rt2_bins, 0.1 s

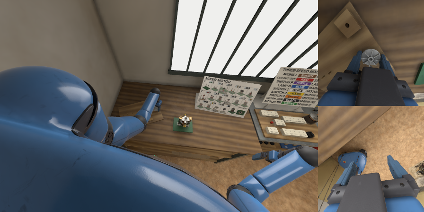R 452 -441 202, 0 0 -100, 0 -100 0, 94. L 539 327 27, 0 0 -100, 5 -100 0, 54. Base. Head 30 58. Camera 90 34 922, 46 27 -85, 50 -87 0

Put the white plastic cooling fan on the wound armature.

0 128 128 128 128 128 128 0 129 128 127 128 128 128 135 128 128 128 128 128
